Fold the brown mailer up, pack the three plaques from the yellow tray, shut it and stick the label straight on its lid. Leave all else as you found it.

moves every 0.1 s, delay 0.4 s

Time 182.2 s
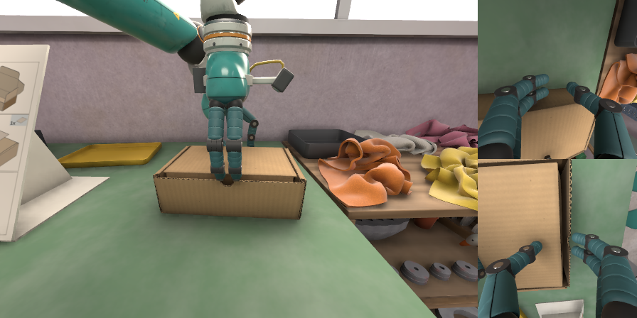C522 R498526318499600496493496400044t500468645i512530647m488530647e567458295 L501533358540591508592460502026t500523645i512479647m488479646e437462294 E500522

R500493498500499500500t500502501 L489492507500505499500
R502481500502497500500 L476482513501509500500
R509477505504488501500t500500501e511482496 L467468510505505501500
R518482508506477502500t500499500 L463459504508499503500
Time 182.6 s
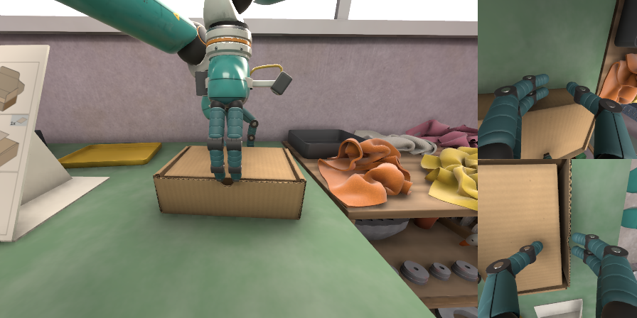C522 R497527318499600492492492401044t500469645i512530647m488530647e566459295 L501533358540591508592460502026t500523645i512479647m488479647e437462294 E500522

R523487508507471503500t500498499 L461455500510496503500
R524489509507470504500 L462457499509495502500
R524489510507470504500 L461456499506492497500e461469479
R523488510508470503500 L460456499503488492500
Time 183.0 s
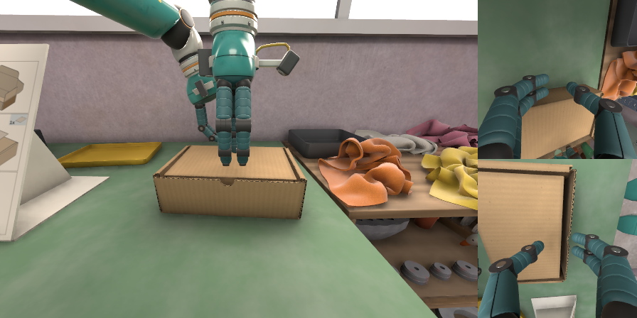C522 R502519320499600498511498401042t500470646i512530647m488530647e571453293 L488521362539591511592462493026t500523645i512479647m488479647e428455292 E500522

R523488509508470503500 L458457498500483486500
R525490509507471504500 L459459496497481482500
R530492510505471506500 L459458496497481481500
R534494511503470507500 L460458497497481481500
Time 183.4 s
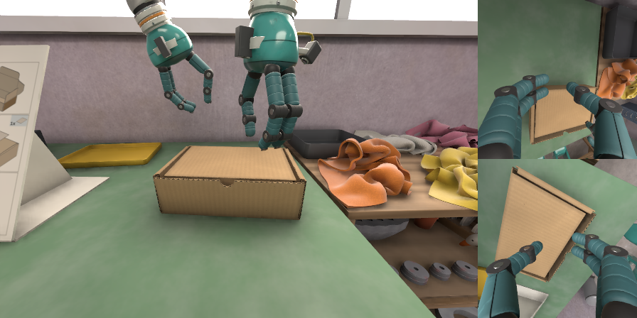C522 R512514324492599508553511416044t500469645i512530647m488530647e584452290 L471502362540588526591459501026t500523645i512479647m488479647e410442283 E500522

R536496511503470507500 L460459497497481481500
R537495511503469507500 L456461497497481482500
R536495510503470508500 L451472496498483484500e473499469
R534495510502472507500 L444484496498484485500e474505471
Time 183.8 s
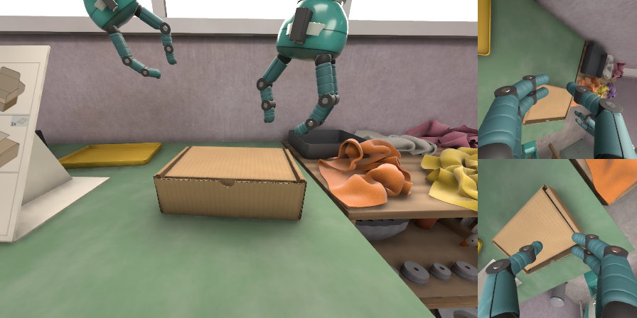C522 R524510328480597511582522447044t500469645i512530647m488530647e599454284 L454483360553576537573437526026t500523645i512479647m488479647e393439271 E500522

R522498507501482504500 L441491496498485485500e476508472
R506499503501493502500 L441491497498486486500
L440491497498486486500
L442491496498486486500
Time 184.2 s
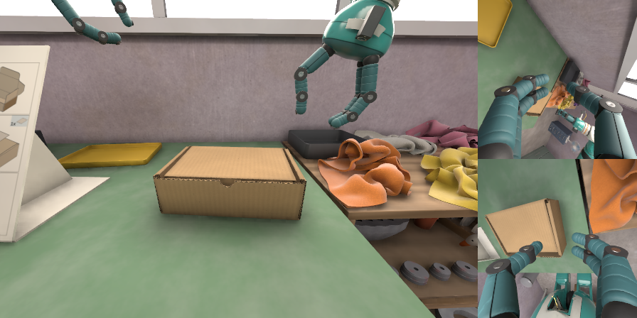C522 R538508332468595505593532483044t500469645i512530647m488530647e609457279 L436471359559565548548424543026t500523645i512479647m488479647e384438261 E500522

L442491496498485486500
R500500500 L446491497498486487500
L465495498499491492500
hold
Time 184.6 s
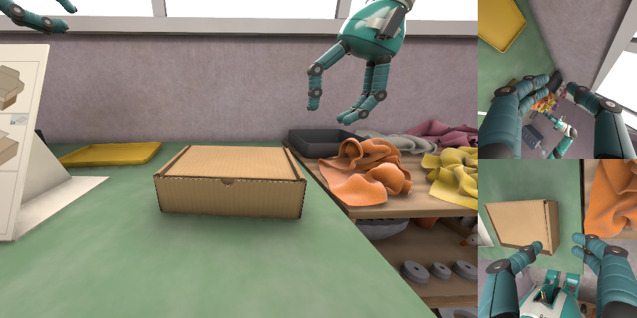C522 R541507333465594503594535493044t500469645i512530647m488530647e611459277 L408466357560552561517417554026t500523645i512479647m488479647e374443247 E500522

L500500500
hold
L500500500
hold
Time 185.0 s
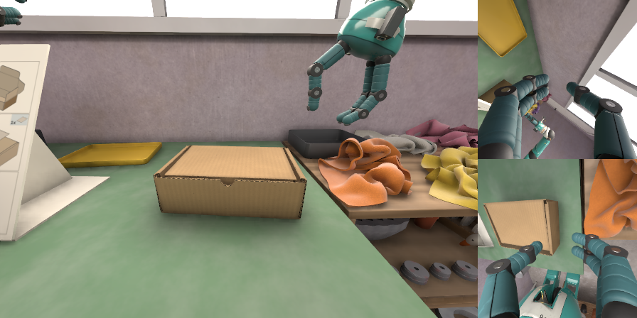C522 R541507333465594503594535493044t500469645i512530647m488530647e611459277 L392463356557546568500417556026t500523645i512479647m488479647e371444243 E500522

B500501500
B500504500
B500508500
B500512501
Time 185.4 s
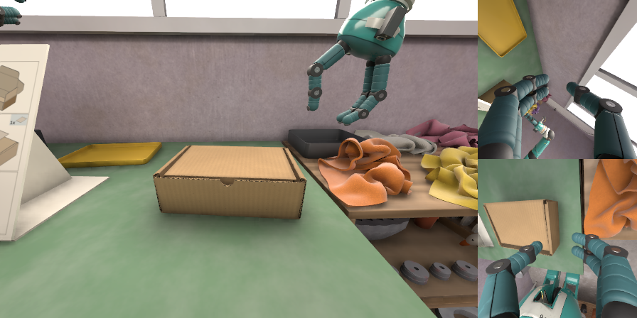C522 R541507333465594503594535493044t500469645i512530647m488530647e611459277 L393463356557546568500417556026t500523645i512479647m488479647e371444243 E500522

B500516501
B500520501
B500523501
B500526502
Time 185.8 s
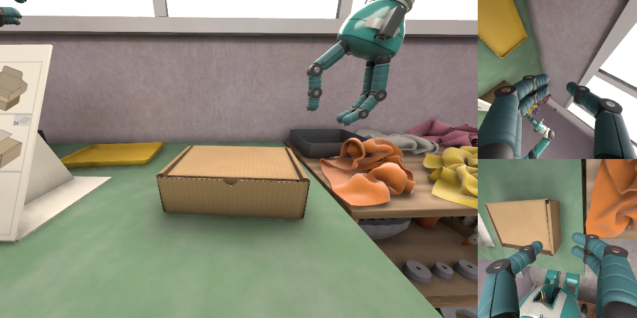C522 R541507333465594503594535493044t500469645i512530647m488530647e611459277 L393463356557546568500417556026t500523645i512479647m488479647e371444243 E500522

B499529502
B499532502
B500534502
B500535503
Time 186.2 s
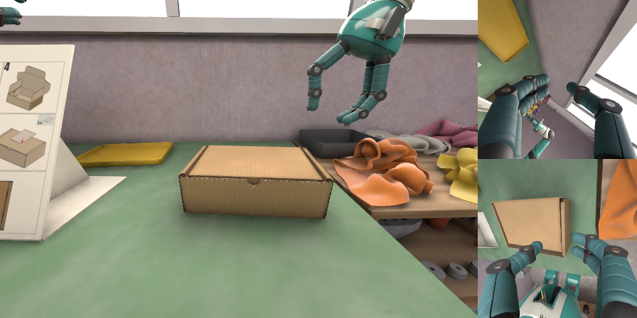C522 R541507333465594502594535493044t500469645i512530647m488530647e611459277 L393463356557546568500417556026t500523645i512479647m488479647e371444243 E500522

B500537503
B500538502
B500539502
B499539502
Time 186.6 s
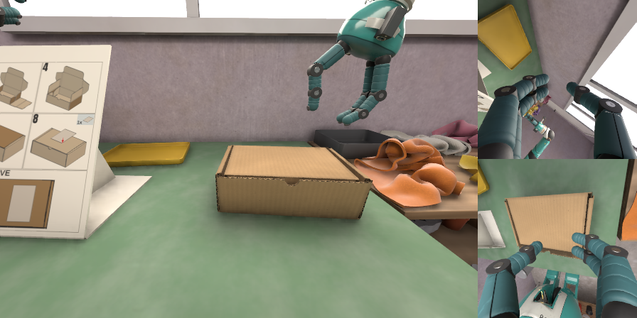C522 R541507333465594503594535493044t500469645i512530647m488530647e611459277 L393463356557546568500417556026t500523645i512479647m488479647e371444243 E500522

B499538503
B500537503
B500536502
B500535502
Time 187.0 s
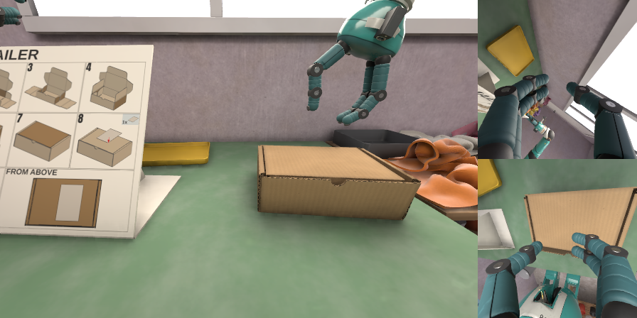C522 R541507333465594502594535493044t500469645i512530647m488530647e613459277 L393463356557546568500417556026t500523645i512479647m488479647e373444243 E500522

B500532502
B500530502
B499527502
B499524502
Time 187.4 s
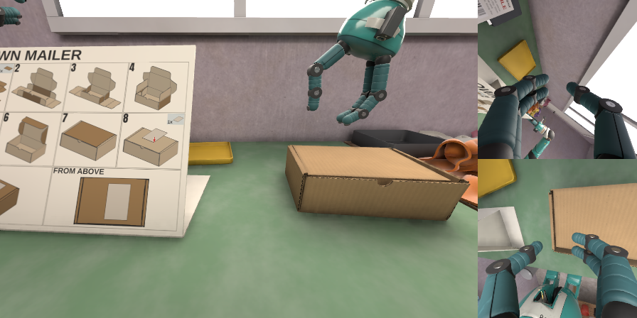C522 R541507333465594502594535493044t500469645i512530647m488530647e613459277 L393463356557546568500417556026t500523645i512479647m488479647e373444243 E500522

B500521501
B500517501
B500513501
B500510501
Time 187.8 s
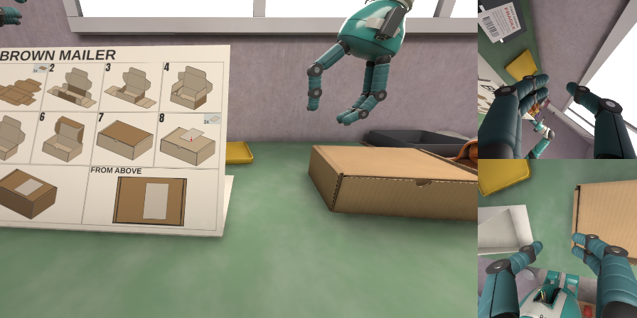C522 R541507333466594502594535493044t500469645i512530647m488530647e611459277 L393463356557546568500417556026t500523645i512479647m488479647e371444243 E500522

B500506500
hold
hold
hold
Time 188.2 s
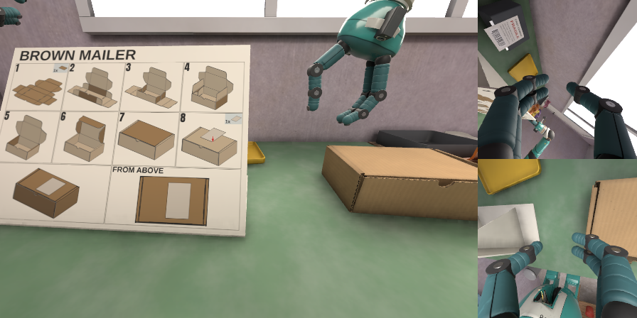C522 R541507333465594502594535493044t500469645i512530647m488530647e611459277 L393463356557546568500417556026t500523645i512479647m488479647e371444243 E500522

hold
hold
hold
hold
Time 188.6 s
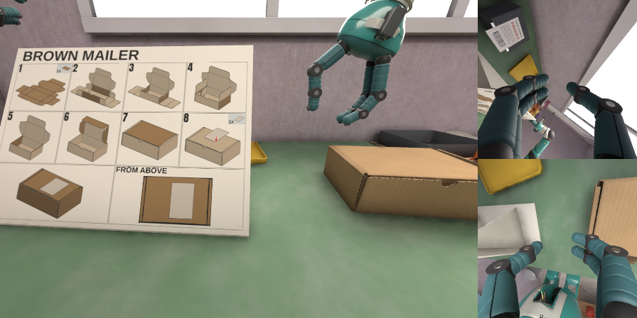C522 R541507333465594502594535493044t500469645i512530647m488530647e611459277 L393463356557546568500417556026t500523645i512479647m488479647e371444243 E500522

hold
L495523500
L490547500
L489558501
L493555501
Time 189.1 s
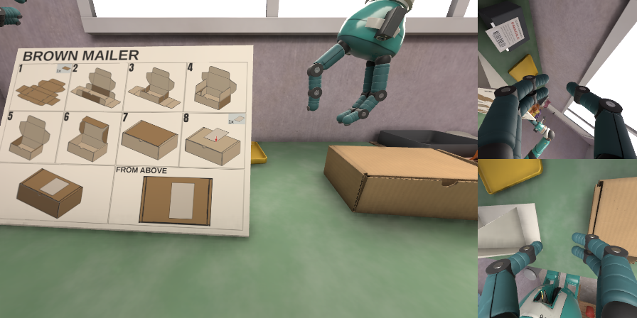C522 R541507333465594503594535493044t500469645i512530647m488530647e611459277 L393463356557546568500417556026t500523645i512479647m488479647e371444243 E500522

L499556500
L503556501
L505552502e501516509
L506550502
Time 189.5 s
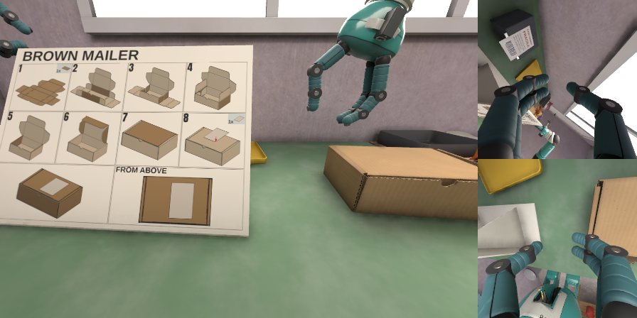C522 R541507333465594502594535493044t500469645i512530647m488530647e611459277 L389482356557546568500417556026t500523645i512479647m488479647e369451244 E500522

L508544502
L511543502
L511539503
L510537502
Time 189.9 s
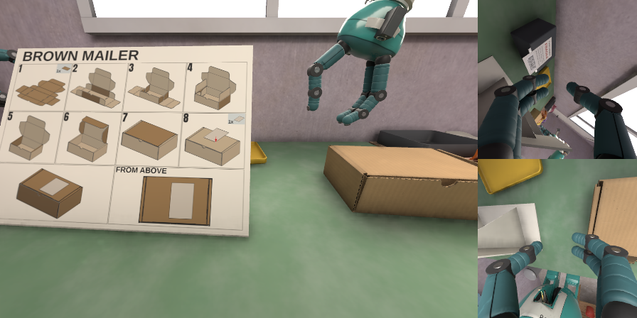C522 R541507333465594503594535493044t500469645i512530647m488530647e611459277 L391505357557546568500417556026t500523645i512479647m488479647e369459247 E500522

L507523501
L503508500
hold
hold
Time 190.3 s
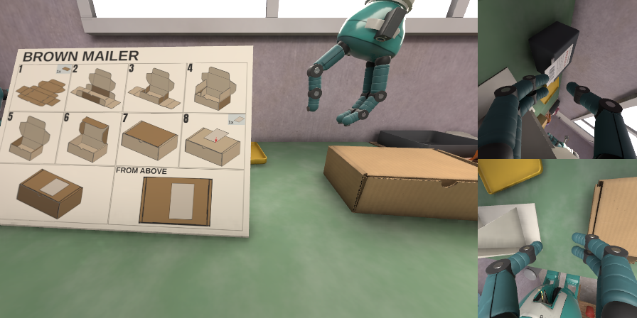C522 R541507333465594503594535493044t500469645i512530647m488530647e611459277 L395523358557546568500417556026t500523645i512479647m488479647e370468251 E500522

L510504506
L520508512
L522507514
L517503513
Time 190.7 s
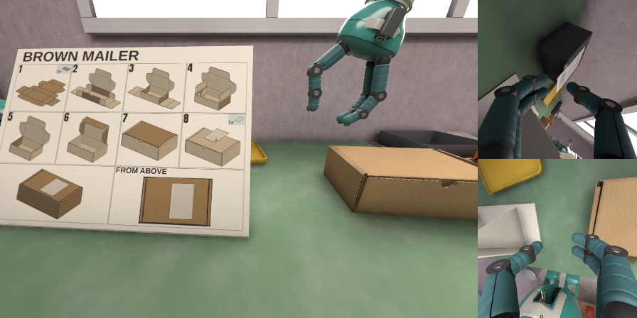C522 R541507333465594503594535493044t500469645i512530647m488530647e611459277 L396527358557546568500417556026t500522645i512479647m488479647e371469251 E500522

L513501513
L512501512
L507500508
hold
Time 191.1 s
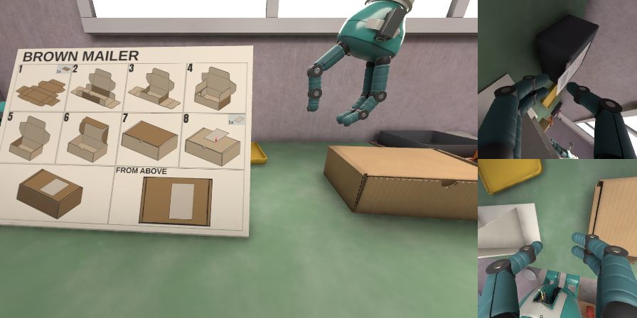C522 R541507333465594502594535493044t500469645i512530647m488530647e611459277 L403529362558546568500417556026t500522645i512479647m488479647e373471255 E500522

hold
hold
hold
Lt500497501i500504500m500504500
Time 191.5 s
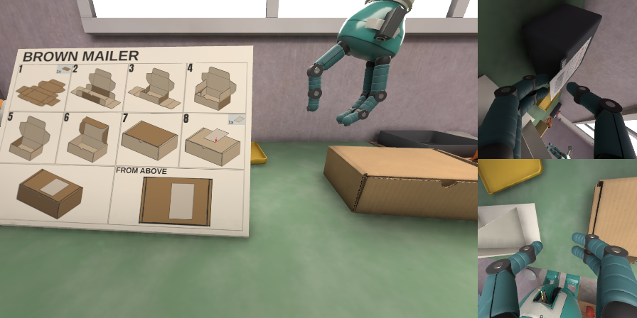C522 R541507333465594502594535493044t500469645i512530647m488530647e611459277 L407530367557546568500417556026t500523645i512479647m488479647e375473259 E500522

Lt500496501i500505500m500505500
Lt500496500i500505500m500505500
Lt500495500i500505500m500505500
Lt500494500i500505500m500505500
Li500505500m500505500
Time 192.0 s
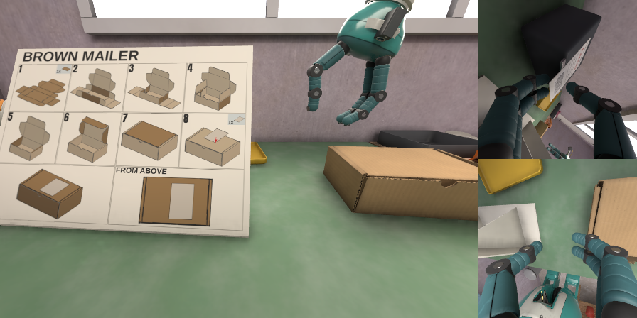C522 R541507333465594502594535493044t500469645i512530647m488530647e611459277 L407530367557546568500417556023t500521645i512481647m488480647e375473259 E500522

Lt500495500i500505500m500506500
Lt500495500i500505500m500506500
Lt500495500i500505500m500506500
Lt500499500i500505500m500506500
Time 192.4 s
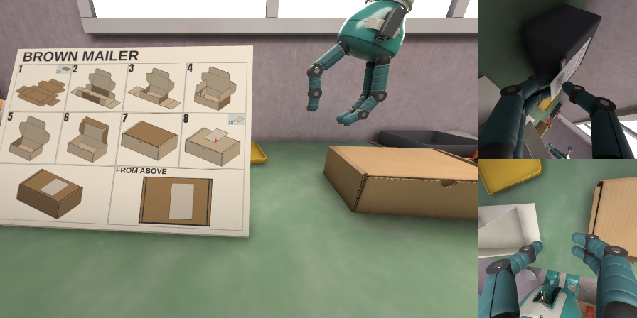C522 R541507333465594502594535493044t500469645i512530647m488530647e611459277 L407530367557546568500417556011t500515646i512487647m488486647e375473259 E500522

Lt500497498i500502499m500503498
Lt500492496i500503498m500505497
Lt500488495i500505497m500507496
L500500500t500489495i500505497
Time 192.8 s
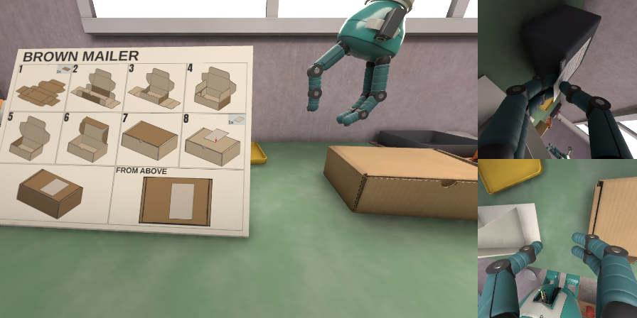C522 R541507333465594503594535493044t500469645i512530647m488530647e611459277 L407529367557546568500417556002t500511646i512493647m488491647e375473259 E500522

Lm500509496
Li500505498
hold
L500499500
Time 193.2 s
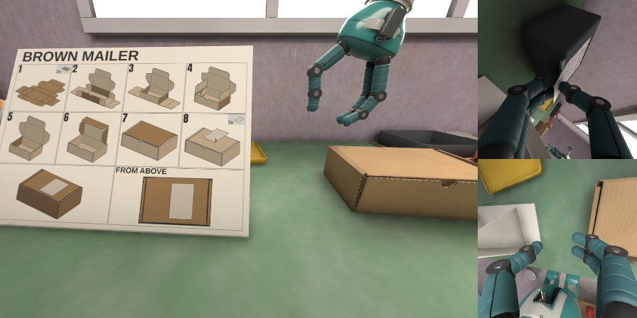C522 R541507333465594502594535493044t500469645i512530647m488530647e611459277 L407529367557546568500417556000t500510645i512495645m488492647e375473259 E500522

hold
hold
L500498500
L500491500
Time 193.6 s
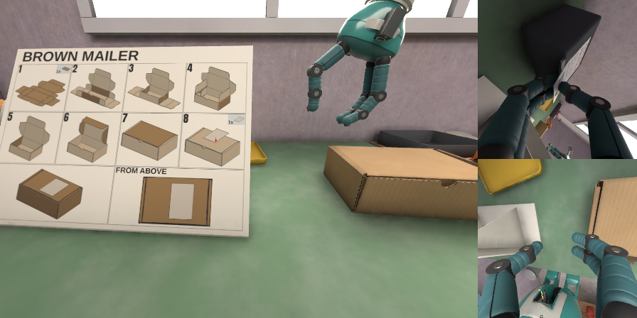C522 R541507333465594502594535493044t500469645i512530647m488530647e611459277 L407529367557546568500417556000t500509645i512495645m488492647e375472259 E500522

L500484501
L499478501e499483499
L500474501500500500500t500495498i500514494m500504499
L499470501499500500500i500517492
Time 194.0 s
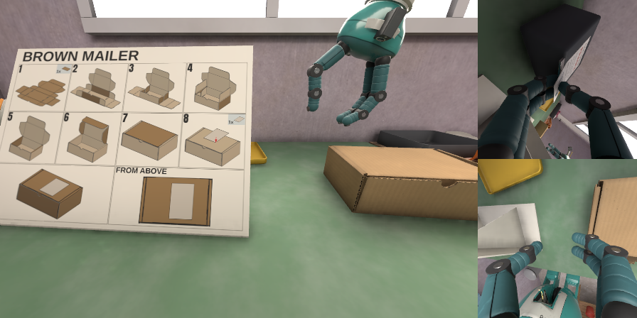C522 R541507333465594502594535493044t500469645i512530647m488530647e611459277 L407529367557546568500417556000t500509645i512494646m488493646e375472259 E500522

L498469499497501500500t500498499i500510495m500502499
L493464501t500497499i500506497
L488461504498500500500i500504498m500504498
L483457507
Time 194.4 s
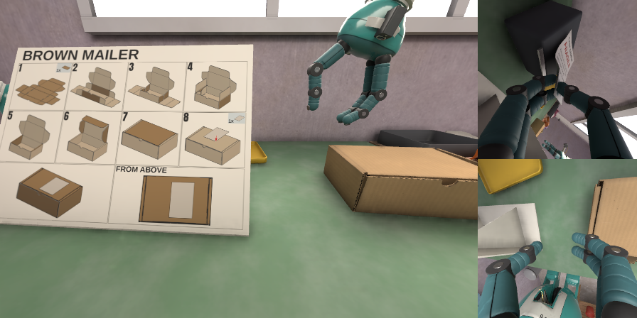C522 R541507333465594502594535493044t500469645i512530647m488530647e611459277 L407519367557546568500417556000t500506644i512493647m488495646e375466258 E500522

L482454508500500500500
L486451508
L492448507
L499447505e509478504
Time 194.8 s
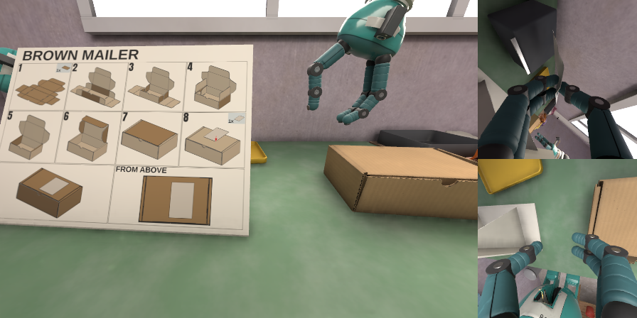C522 R541507333465594503594535493044t500469645i512530647m488530647e611459277 L403503368557548566500419559000t500508644i512495646m488494646e375457257 E500522

L505449502
L512449499
L515453497
L510471498
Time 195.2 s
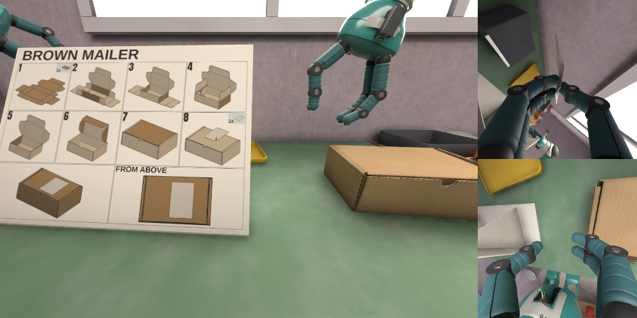C522 R541507333465594502594535493044t500469645i512530647m488530647e611459277 L398482371557548566500419559000t500508644i512495646m488494646e378451259 E500522

hold
hold
L500500500
hold
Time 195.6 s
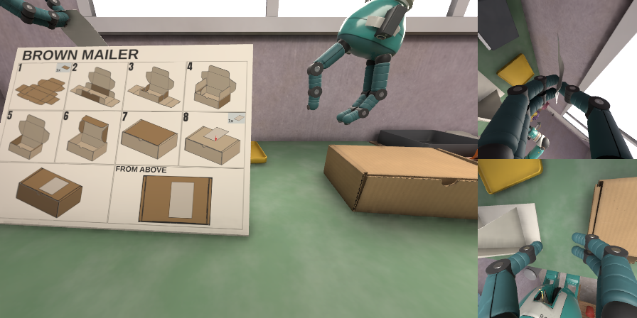C522 R541507333465594503594535493044t500469645i512530647m488530647e611459277 L403461370557548566500419559000t500508644i512495646m488494646e381440259 E500522

B500498500
Li500505497 B500493499
B500488499
B500484499
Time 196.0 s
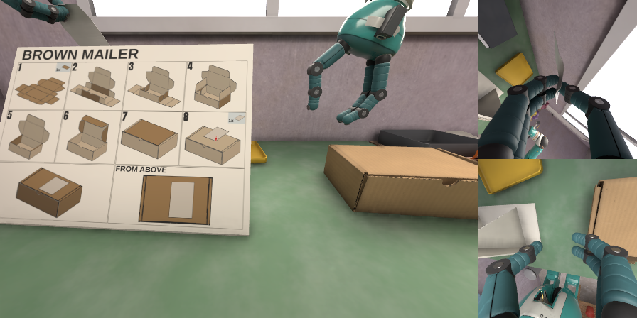C522 R541507333465594502594535493044t500469645i512530647m488530647e611459277 L403460370557548566500419559000t500508644i512495646m488494646e381440258 E500522

B501480498
B501476498
B501472498
B500469497
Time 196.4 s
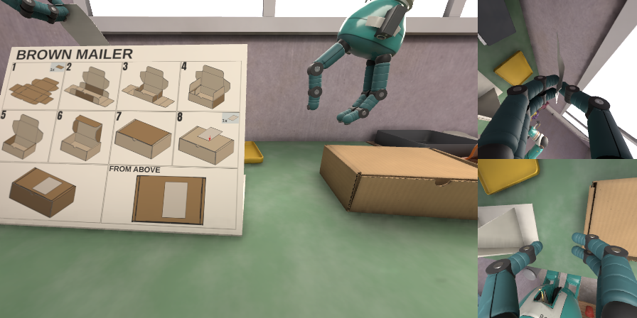C522 R541507333466594502594535493044t500469645i512530647m488530647e611459277 L403461370557548566500419559000t500508644i512495645m488494646e381440258 E500522

B500466497
B500464497
B501464497
B501463496
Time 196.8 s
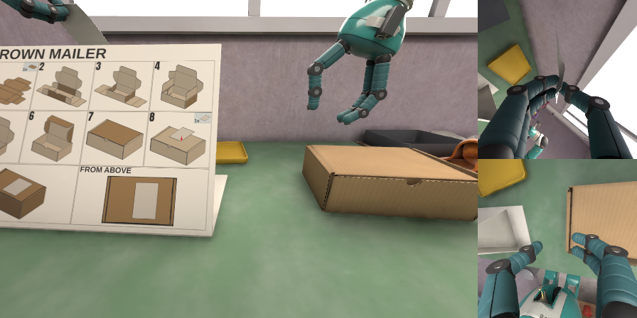C522 R541507333466594502594535493044t500469645i512530647m488530647e611459277 L403461370557548566500419559000t500508644i512495645m488494646e381440258 E500522

B501463497
B501463497
B501464497
B500466497
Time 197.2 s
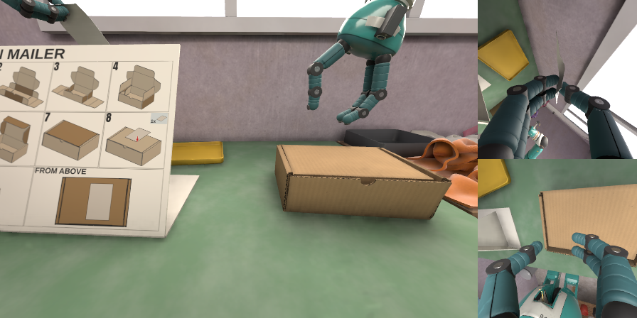C522 R541507333465594503594535493044t500469645i512530647m488530647e609459277 L403460370557548566500419559000t500508644i512495645m488494646e379440258 E500522

B500467497
B501470497
B501474498
B500478498
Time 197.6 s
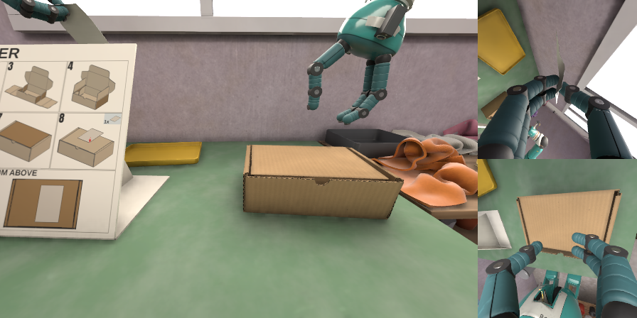C522 R541507333465594503594535493044t500469645i512530647m488530647e609459277 L403460370557548566500419559000t500508644i512495645m488494646e379440258 E500522

B500482498
B500486499
B500490500
hold
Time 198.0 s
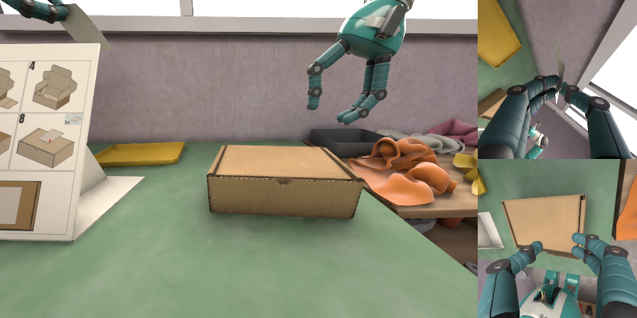C522 R541507333465594502593535493044t500469645i512530647m488530647e610459277 L403460370557548566500419559000t500508644i512495645m488494646e379440258 E500522

hold
hold
hold
Lt500497500m500505498
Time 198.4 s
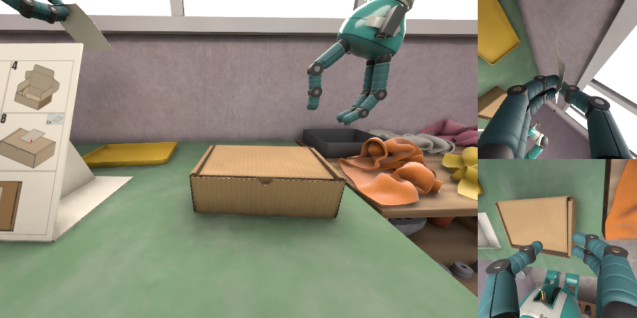C522 R541507333465594503594535493044t500469645i512530647m488530647e611459277 L403460370557548566500419559000t500508644i512495645m488494646e380440258 E500522

hold
hold
Lt500496498i500506498m500505498
hold
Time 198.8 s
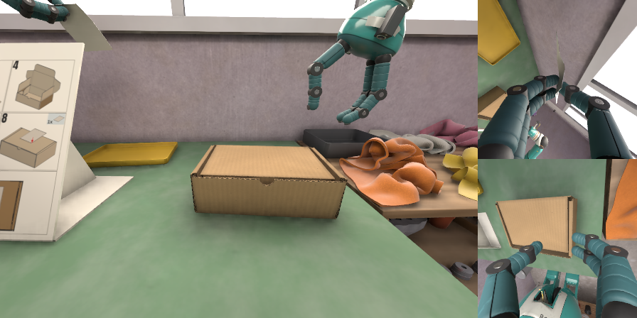C522 R541507333465594503594535493044t500469645i512530647m488530647e611459277 L403461370557548566500419559000t500508644i512495645m488494646e381440258 E500522

hold
R493503506 L524503492500500501500
R486506511 L548507484500500502500
R482507513 L559508479500500503500
